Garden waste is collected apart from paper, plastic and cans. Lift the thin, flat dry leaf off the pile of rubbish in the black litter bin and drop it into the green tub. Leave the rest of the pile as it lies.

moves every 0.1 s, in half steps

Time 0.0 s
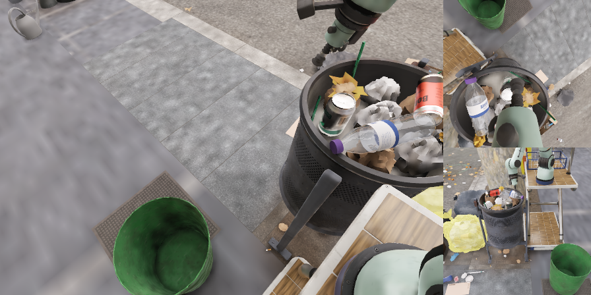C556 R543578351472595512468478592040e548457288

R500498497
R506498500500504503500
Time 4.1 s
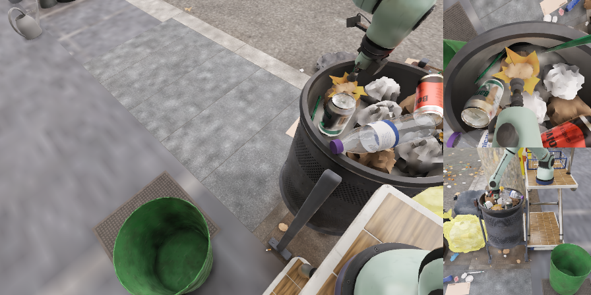C556 R579611374491598515583499555040e545488326

R500500497
R499504498
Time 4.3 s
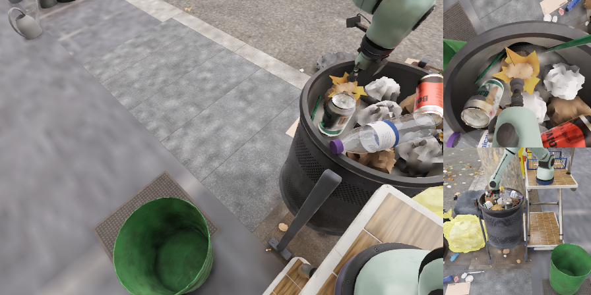C556 R579611374491598515583499555000e545488326

R499508498
R499508498
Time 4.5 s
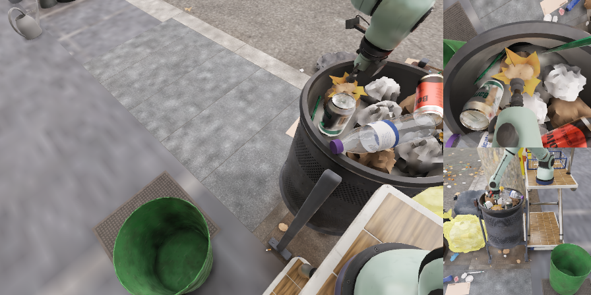C556 R579612374491599515583499555000e545489326

R499506498
R499506498
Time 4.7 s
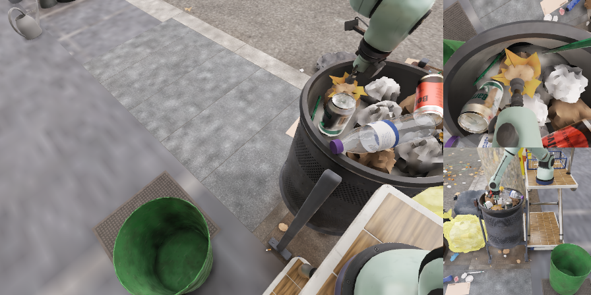C556 R579613375491599515583499555000e545490327

R500508497
R500508497
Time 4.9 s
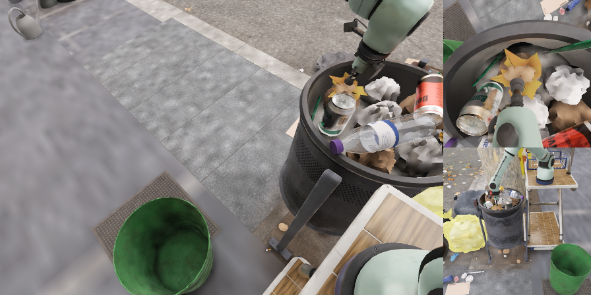C556 R579614375491598515583499555000e545491328

R500508497
R500508497
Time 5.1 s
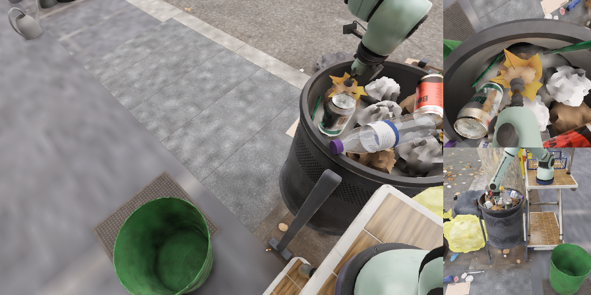C556 R579616375491598515583500555000e546491328

R500508497
R500506497
